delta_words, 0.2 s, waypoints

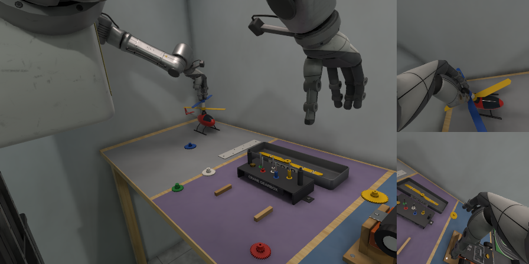R 226 151 464, 0 100 0, 83 0 56, 104, tips 9 -10 133, 25 112 135, 7 113 135, -11 113 131. L -13 251 1180, 0 100 0, -43 0 -90, 10, tips 16 -37 134, 26 -63 136, 7 -63 136, -12 -47 60. Base. Camera 424, -4 34 94, 99 12 0

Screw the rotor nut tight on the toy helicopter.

R right 0 tipaway 0 L right 0 tipaway 0 close 10t500497499i499502499m499502499r500501500 B500500500
